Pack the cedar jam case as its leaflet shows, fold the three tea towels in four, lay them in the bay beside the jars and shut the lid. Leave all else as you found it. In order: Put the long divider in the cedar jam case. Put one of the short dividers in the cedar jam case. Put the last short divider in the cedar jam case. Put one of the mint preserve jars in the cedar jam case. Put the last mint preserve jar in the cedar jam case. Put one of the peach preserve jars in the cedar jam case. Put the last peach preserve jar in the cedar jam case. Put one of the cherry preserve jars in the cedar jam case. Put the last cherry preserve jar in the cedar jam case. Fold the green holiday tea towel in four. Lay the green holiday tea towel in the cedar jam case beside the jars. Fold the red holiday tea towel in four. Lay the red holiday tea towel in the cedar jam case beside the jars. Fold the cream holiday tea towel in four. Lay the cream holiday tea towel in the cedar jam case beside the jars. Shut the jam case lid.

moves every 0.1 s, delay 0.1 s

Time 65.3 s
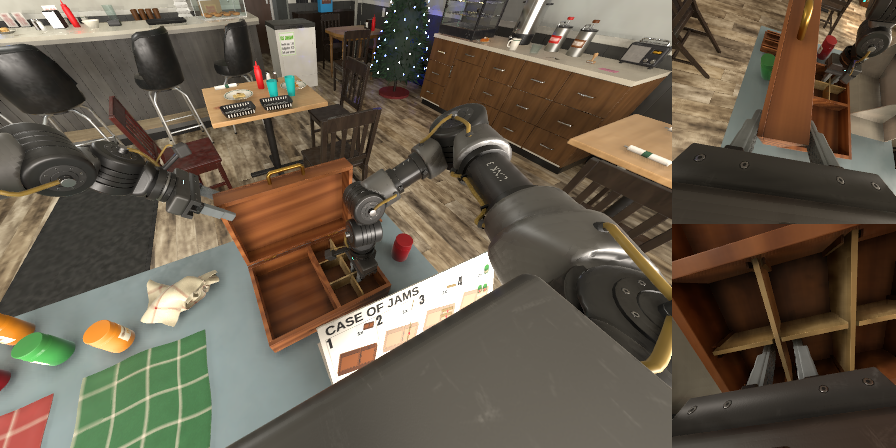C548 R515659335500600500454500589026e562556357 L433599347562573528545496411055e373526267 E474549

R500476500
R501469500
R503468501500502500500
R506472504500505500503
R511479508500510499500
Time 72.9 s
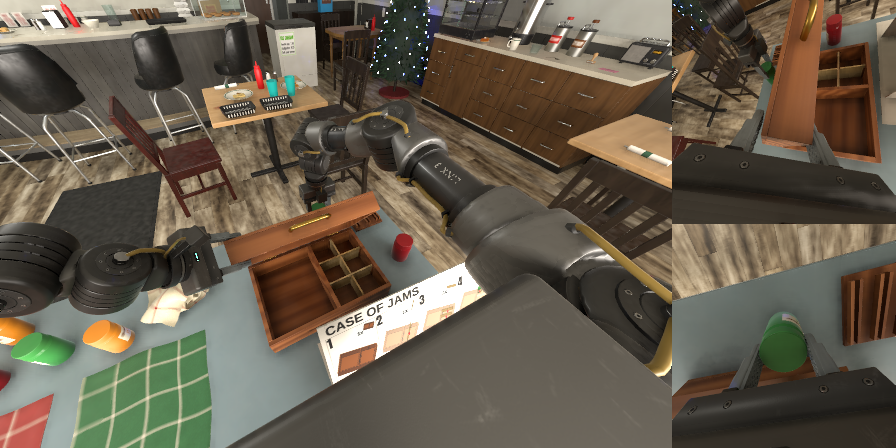C548 R484643390500600500589500545056e528551353 L447603320544562565539553424055e363529256 E474549

R527484513
R536488518
R541492520
R542493520
R542492520
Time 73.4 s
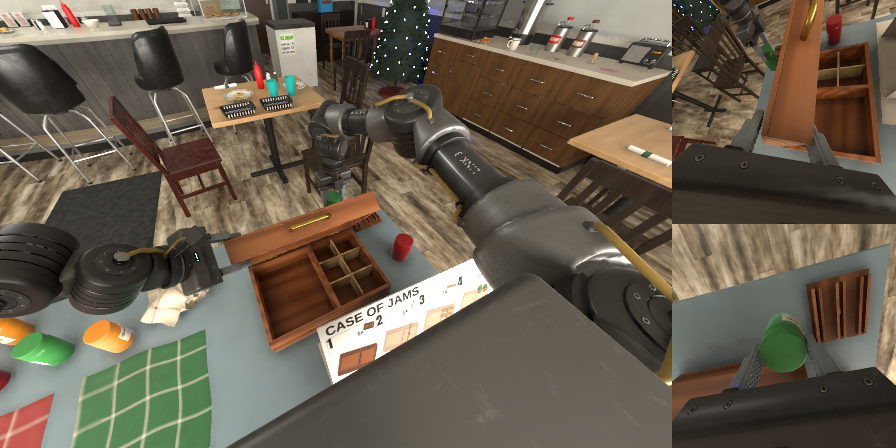C548 R500637398500600500589500545056e540547355 L447603320544562565539553424055e363529256 E474549

R542491517
R542490513 L500499500
R543488507e535487501 L499498502499500500500e503493501
R543486501e541484499 L498497505497500499500
R540486494e541486498 L496496510494500497500
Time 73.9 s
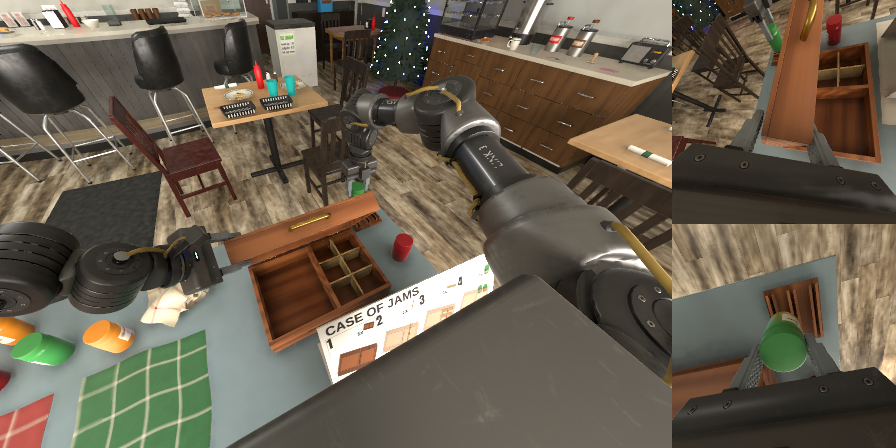C548 R521632405500600500589500545056e556542356 L447602320544563565539552424055e364527256 E474549

R535487489500500500500e541488496 L493494515491500496500
R526489485500499500500e539488494 L489492520489500495500
R520493481e533493494 L488493523487500494500
R514494480500498500500e528494494 L487493524487500493500
R511496479500498500500e525496494 L487494525487500493500
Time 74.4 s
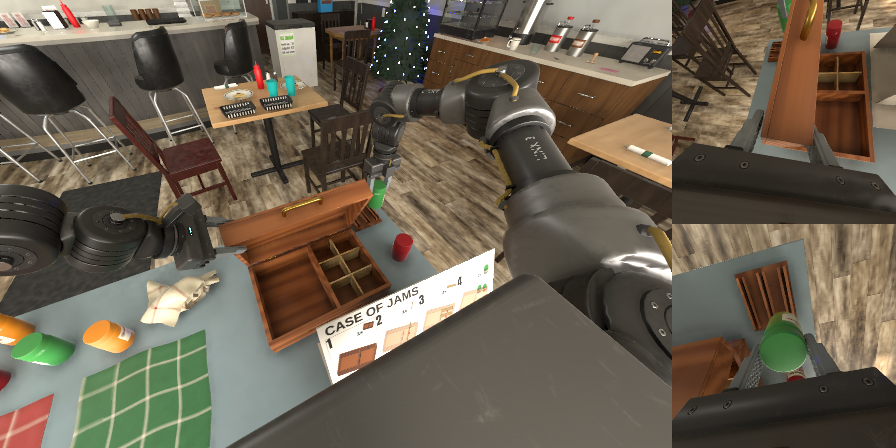C548 R536627399500600500589500546056e575538354 L443599330550569553542534416055e366522257 E474549

R510497478500498500500e525496493 L487497525486500493500
R510497477499498500500e523496493 L487498525486500493500
R510497477499497500500e521497493 L488500525486500493500
R509497478e520498493 L488501524487500494500
R509496478500498500500e521498492 L488503524487500494500
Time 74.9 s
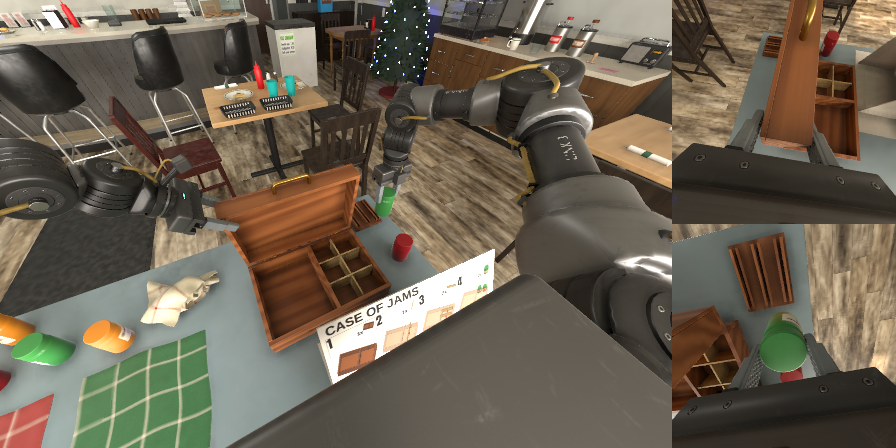C548 R541626388500600500586500550056e586536350 L436598342559573535545507411055e371524264 E474549

R509496478500498500500e520498492 L488503524487500494500
R507497478500496500500e516498493 L490505520488500494500
R505497480500494500500e513498494 L491504517490500495500
R501498482499491500500e508498496 L493504513493499496500
R497498485499488500500 L495503510495499497503
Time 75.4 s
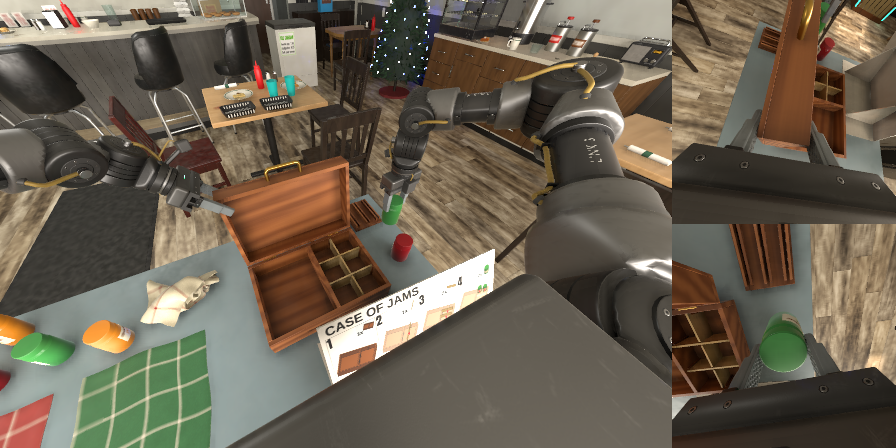C548 R545626377500600501583500556056e594536347 L430600353566572520544484412055e378530274 E474549

R492499487500485500500 L496503507496500498500
R489499489500484500500 L497502505497500499500
R488499490500483500500 L498501504498500499500
R489499490500482500500 L499501502
R489499490500482501500 L499500500499500500500
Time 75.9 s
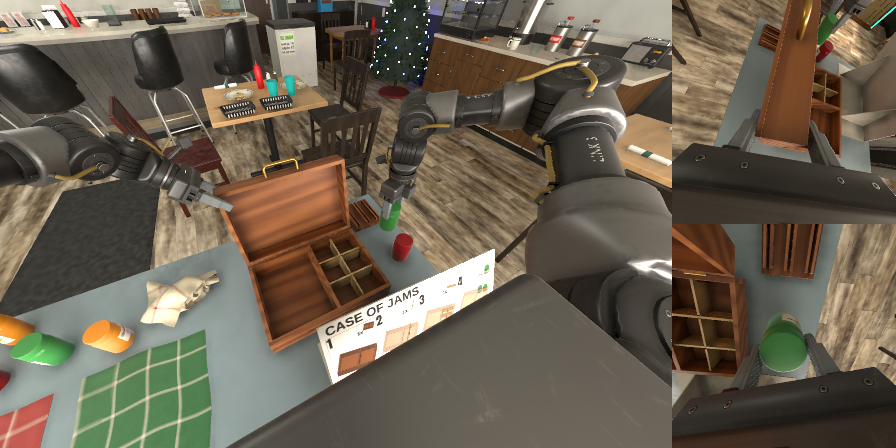C548 R540626371500600500562500579056e592535348 L429601357569571515544477413058e382533277 E474549

R488499489500482501500
R488499490500482500500 L500499500500500500500
R488499490500482500500
R488499490500482500500
R488500490500483500500e490496503
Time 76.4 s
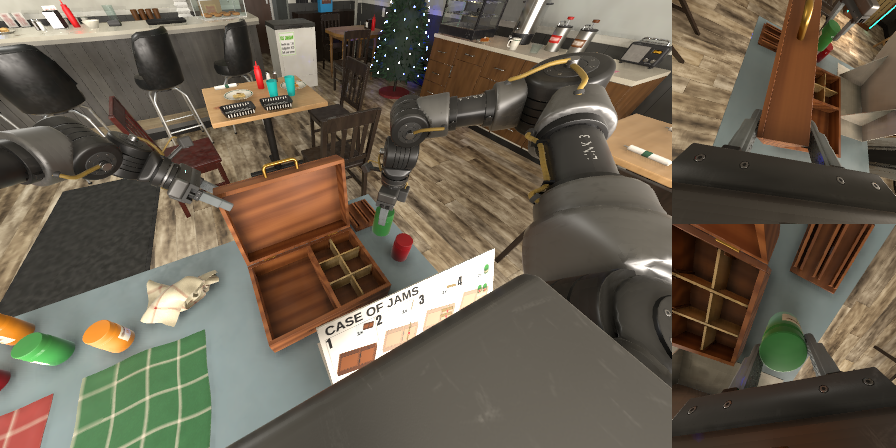C548 R534626366500600500534500594056e589534349 L429601357569571515544476413058e382533278 E474549

R489500490500483500500e489496503
R489499490500482500500e492495502
R488499490500482500500e489498503
R487499491500483500500e489497503
R484500493500483500500e486498504
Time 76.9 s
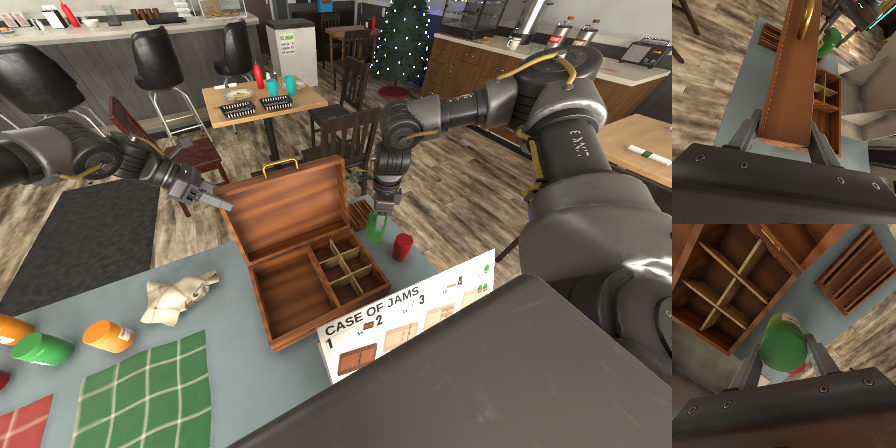C548 R529626362500600500506500600056e583533351 L429601357568571515544476413058e382533278 E474549

R482501495500483500500e483499505
R478501499500484500500e478500506
R475501502500484501500e475498505
R472502503500485501500
R472502504500485500500
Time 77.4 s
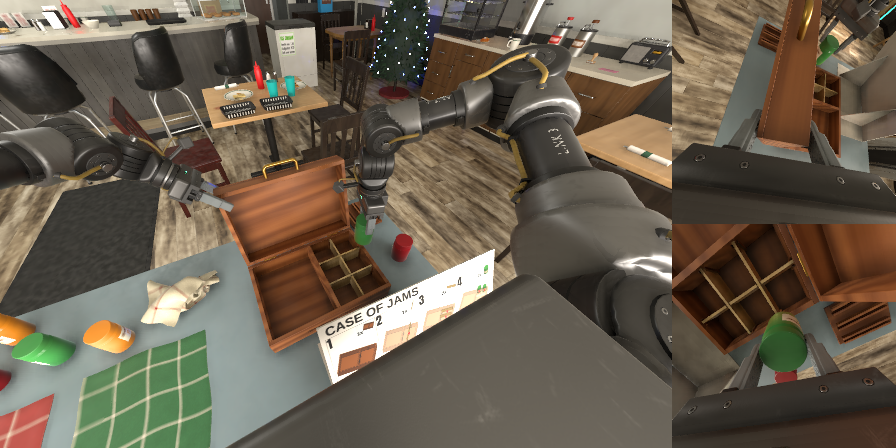C548 R517628361500600500475500597056e572532353 L429601357568571515544476413058e382533278 E474549

R474503503500486500500
R477504503500487500500
R483506502500490501500
R488506501500494501500
R494506501501497500500
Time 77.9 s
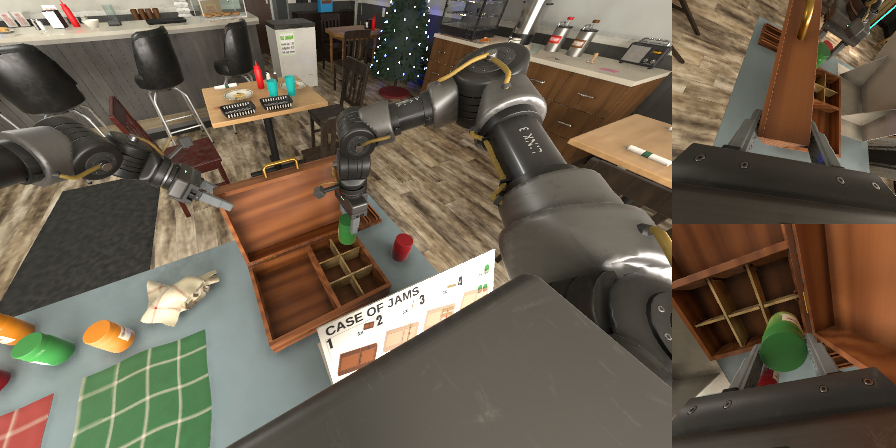C548 R507631362500600500457500590056e561534355 L429601357569571515544476413058e382533278 E474549

R498504500
hold
hold
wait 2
R500499500
R500500500
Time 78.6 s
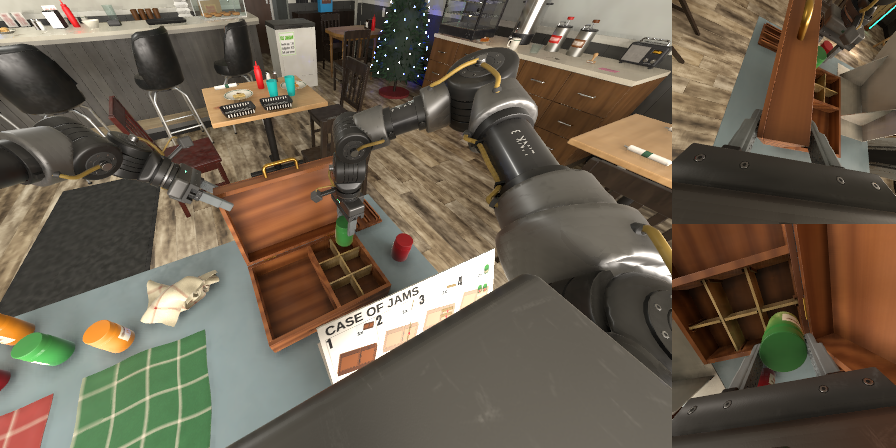C548 R506632362500600500455500589056e560535355 L429601357569571515544476413058e382533278 E474549

R500502499
R500503499
R500504499
R500505500
R500505500
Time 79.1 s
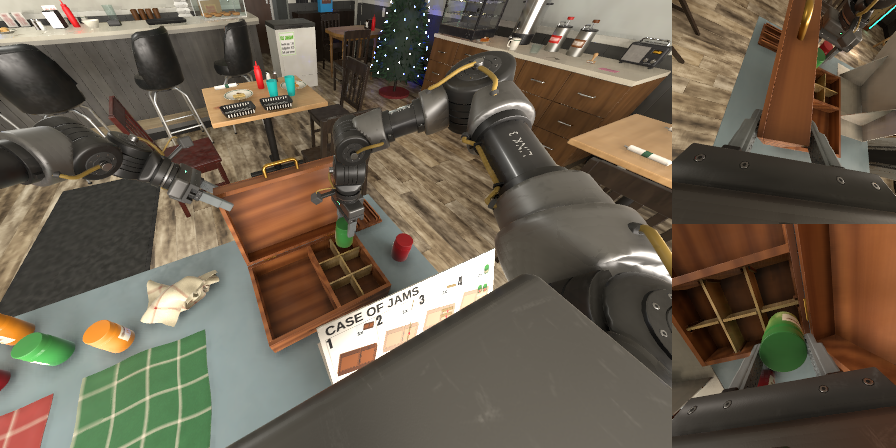C548 R506635362500600500455500589056e560536356 L429601357569571515544476413058e382533278 E474549

R500505499
R500505499
R500505499
R501504500
R501504500
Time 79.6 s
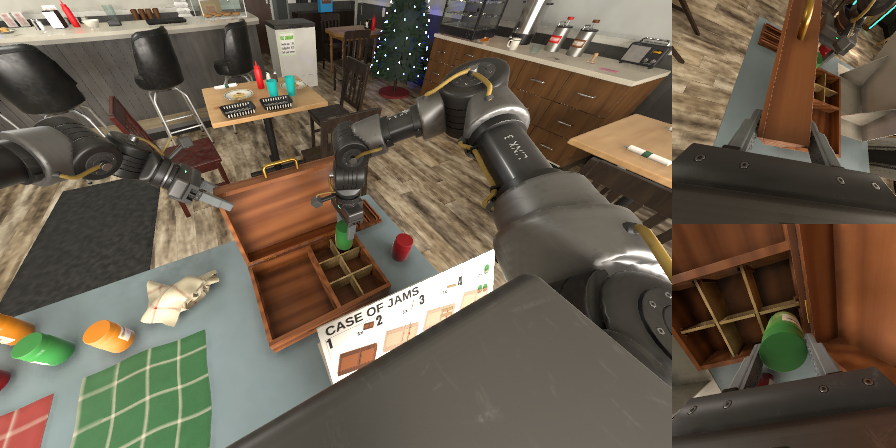C548 R506638362500600500455500589056e559539356 L429601357569571515544476413058e382533278 E474549

R500505500
R500505499
R500505499
R500505499
R500505500
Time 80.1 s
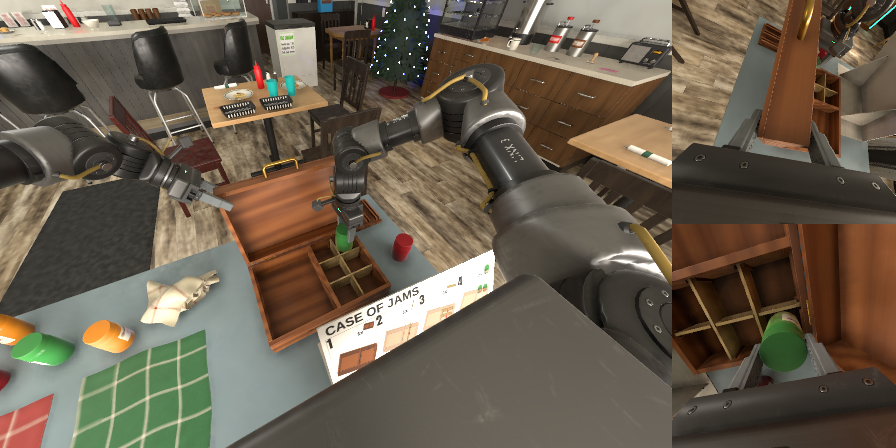C548 R506641362500600500455500589056e559541356 L429601357569571515544476413058e382533278 E474549

R500504500
R500504500
R500505499
R500505499
R500505499
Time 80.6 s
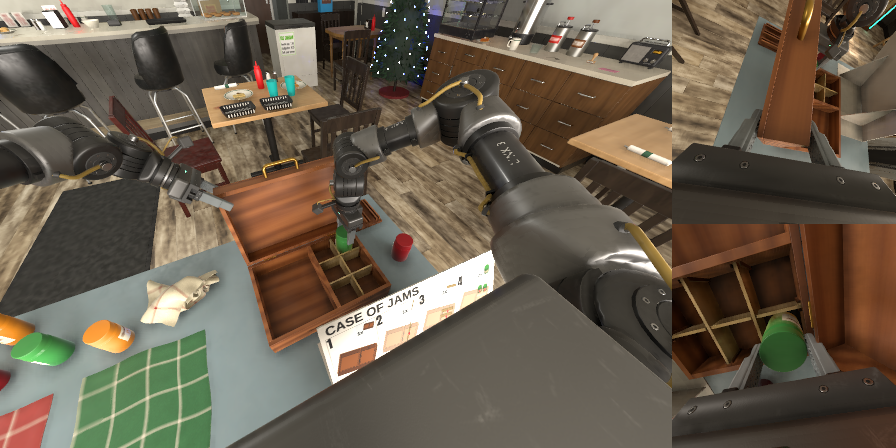C548 R506644362500600500455500589056e558543356 L429601357569571515544476413058e382533278 E474549

R500504500
R500504500
R500505500
R500505499
R500505499
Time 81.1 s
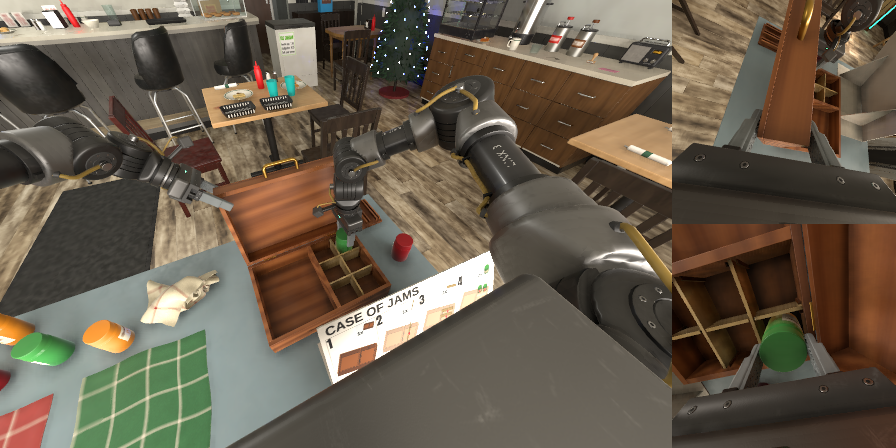C548 R506647362500600500455500589056e558545357 L429601357569571515544476413058e382533278 E474549

R500504500
R500504500
R500499500
hold
hold
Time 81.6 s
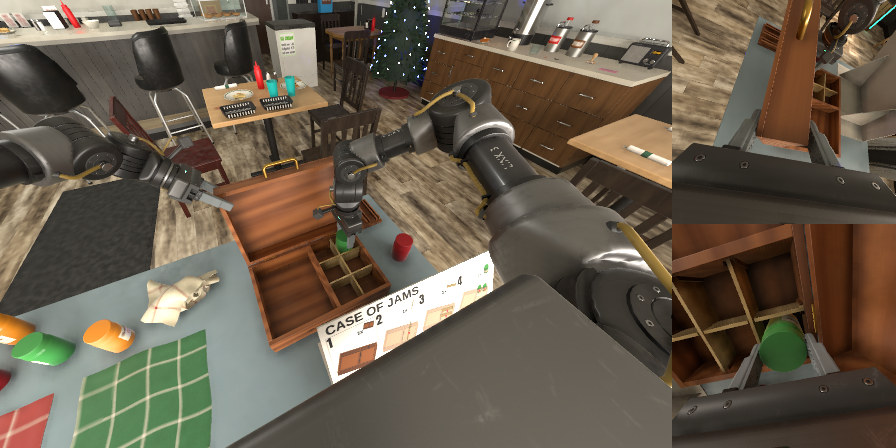C548 R506648362500600500455500589056e557546357 L429601357569571515544476413058e382533278 E474549

hold
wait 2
L500500500500500500503
hold
L500500500500500500513
hold
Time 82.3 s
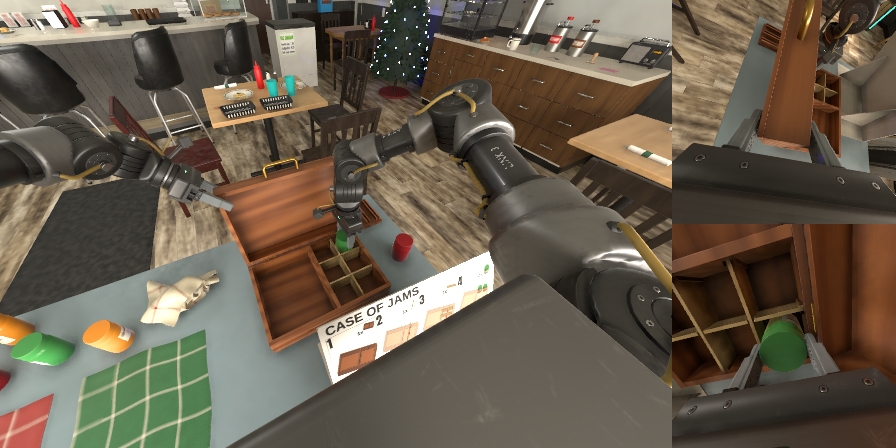C548 R506648362500600500455500589056e557546357 L429601357569571515544476413068e382533278 E474549

L500499499500500500507
R500498500 L498497499
R500497500500500500510 L494493498
R500491500 L487487497
R500482499 L482482496
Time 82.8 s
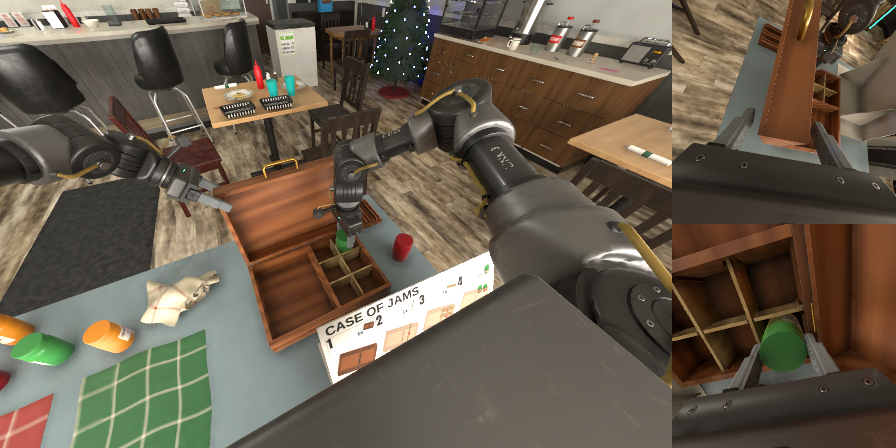C548 R506648362500600500455500589056e558545356 L427600356568571515544476413078e381532277 E474549

R500474499 L477480493500501501500
R503470499500501500500 L473482489501502502500
R510473501500505500500 L469489483502503505500
R518479501500509500500 L467498477503505507500
R526486502499513500500 L464504472503506509500
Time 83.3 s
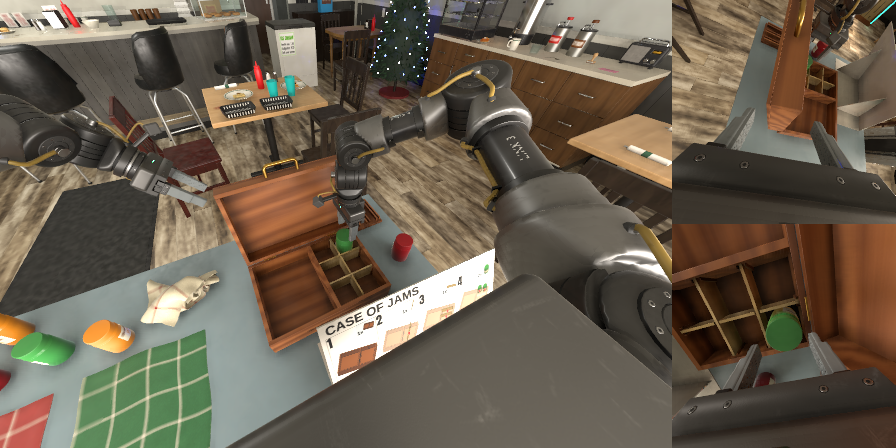C548 R509635363500600500459499591066e564537355 L414592351566574515542480411078e377524270 E474549

R533491503499515500500 L463506469503507510500
R536494504500517500500 L463506469504508511500e486488479
R537494503500518500500 L462507468504508511500e485494480
R537494503500518499500 L462507468503508511500e485497481
R536494503500518499500 L462506468502508511500e486497481
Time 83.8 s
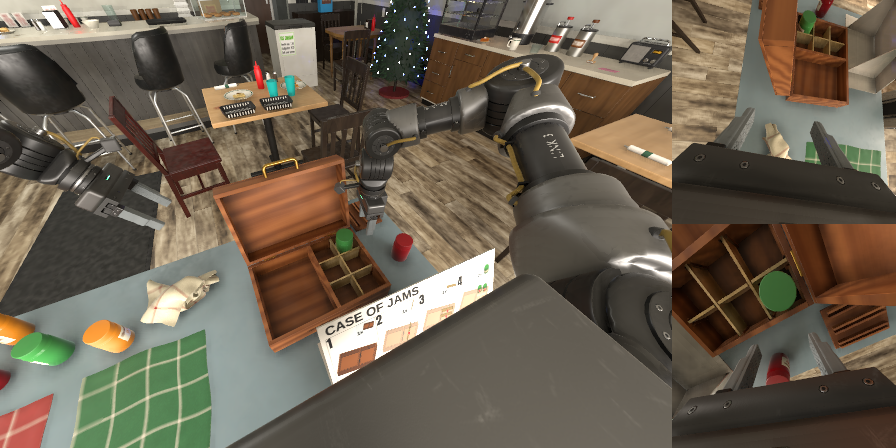C548 R527630364500600500489500599066e581536352 L393596334552585512532494405078e369519259 E474549

R536494504500518500500 L462507468502509511500e487500482
R536494504500517500503 L462507469502509511500e486503481
R535495504500517500500 L463508469502509511500e486505482
R533496504500518500504 L463508470501509510503e487504482
R532497504500518499500 L462512471501509509500e487507482
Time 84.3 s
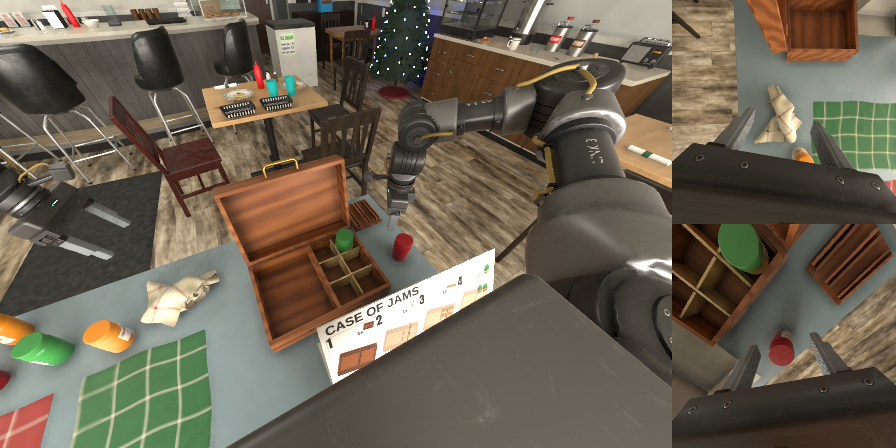C548 R543628366499600500517500598070e598536346 L376599319538592510519502402078e361520249 E474549

R531497505500518499500 L462515472501509509500e489506484
R530498506500517500500 L463519473501508509500e489509485
R529498505500517500505 L464520475500508508500e490511487
R529498505500517500500 L464521475500509508500
R530498505500518500500 L463521475500509508500
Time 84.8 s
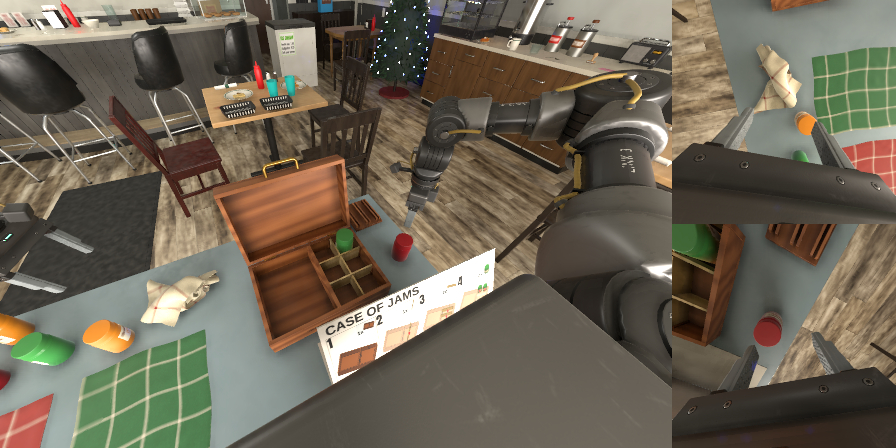C548 R560627369499600500550500587075e609538339 L355609304525597506501506400081e356525241 E474549

R530498505500518500500 L462521475500509508500e491512487
R529498505500518499504 L463520475500508507503
R528498505500517499500 L463521475500509507500
R526498505500515500500 L462521476500509508500e492514488
R521498504500512500500 L463521475500509508500
